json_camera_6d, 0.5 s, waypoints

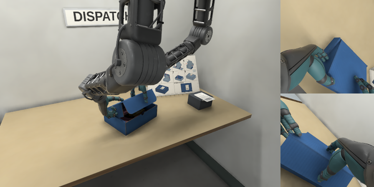R -4 22 933, -1 89 45, -72 -31 62, 86, tips 15 -3 125, 24 98 126, 6 98 125, -10 40 64. L -114 66 859, 71 9 70, 43 -83 -34, 66, tips 14 -7 124, 23 -88 126, 7 -87 125, -10 -40 66. Base. Camera 577, 0 -90 -43
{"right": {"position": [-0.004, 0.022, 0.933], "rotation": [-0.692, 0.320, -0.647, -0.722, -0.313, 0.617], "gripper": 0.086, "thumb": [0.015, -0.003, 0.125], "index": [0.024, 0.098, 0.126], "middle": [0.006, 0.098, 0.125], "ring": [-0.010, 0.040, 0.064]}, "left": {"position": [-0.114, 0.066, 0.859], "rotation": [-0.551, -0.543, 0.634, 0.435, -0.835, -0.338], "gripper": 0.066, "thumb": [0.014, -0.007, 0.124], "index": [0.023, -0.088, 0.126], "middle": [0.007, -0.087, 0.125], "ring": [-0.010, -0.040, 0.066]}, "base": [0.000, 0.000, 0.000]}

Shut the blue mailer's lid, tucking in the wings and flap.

{"right": {"position": [-0.007, 0.029, 0.941], "rotation": [-0.692, 0.314, -0.650, -0.712, -0.447, 0.542], "gripper": 0.076, "thumb": [0.015, 0.003, 0.126], "index": [0.024, 0.094, 0.126], "middle": [0.006, 0.095, 0.125], "ring": [-0.010, 0.041, 0.063]}, "left": {"position": [-0.114, 0.065, 0.859], "rotation": [-0.550, -0.544, 0.633, 0.434, -0.834, -0.340], "gripper": 0.066, "thumb": [0.015, -0.005, 0.124], "index": [0.024, -0.087, 0.126], "middle": [0.007, -0.089, 0.125], "ring": [-0.010, -0.040, 0.067]}, "base": [0.000, 0.000, 0.000]}
